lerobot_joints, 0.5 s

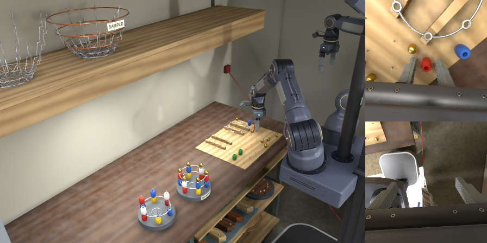R joints -17 -19 -22 103 -27 93 -6, 279 -377 377, 0 0 -100, 0 -100 0, 110. L joints -45 74 -21 69 5 50 77, 503 -114 31, 0 0 -100, 69 -73 0, 36. Torso joints 565. Base. Camera -429 1287 993, 65 -59 -48, -69 -73 -4
{"right_j1.pos": -17.2, "right_j2.pos": -19.3, "right_j3.pos": -22.3, "right_j4.pos": 102.6, "right_j5.pos": -27.3, "right_j6.pos": 92.9, "right_j7.pos": -6.1, "right_grip.pos": 100, "left_j1.pos": -44.8, "left_j2.pos": 74.5, "left_j3.pos": -20.7, "left_j4.pos": 69.3, "left_j5.pos": 4.9, "left_j6.pos": 49.5, "left_j7.pos": 76.6, "left_grip.pos": 33, "t1.pos": 564.6, "forward.pos": 0.0, "left.pos": 0.0, "turn_left.pos": 0.0}

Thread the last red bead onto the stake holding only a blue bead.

{"right_j1.pos": -17.2, "right_j2.pos": -19.3, "right_j3.pos": -22.3, "right_j4.pos": 102.6, "right_j5.pos": -27.3, "right_j6.pos": 92.9, "right_j7.pos": -6.1, "right_grip.pos": 100, "left_j1.pos": -44.8, "left_j2.pos": 74.3, "left_j3.pos": -20.6, "left_j4.pos": 69.5, "left_j5.pos": 4.9, "left_j6.pos": 49.0, "left_j7.pos": 76.5, "left_grip.pos": 12, "t1.pos": 564.6, "forward.pos": 0.0, "left.pos": 0.1, "turn_left.pos": 0.0}
